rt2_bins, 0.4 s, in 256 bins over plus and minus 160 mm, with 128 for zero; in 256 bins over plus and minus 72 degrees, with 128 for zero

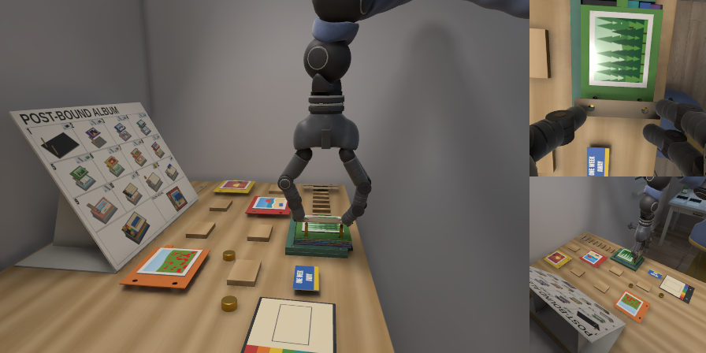R 551 -235 80, -1 -1 -100, -94 -34 1, 70, tips 0 -47 176, 15 51 178, -15 40 177. Base. Camera 347 365 295, 46 -85 -23, -88 -48 -1

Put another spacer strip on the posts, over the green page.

0 128 128 123 128 128 128 163 128 128 128 128 128 128 128 128 128 128 128 128
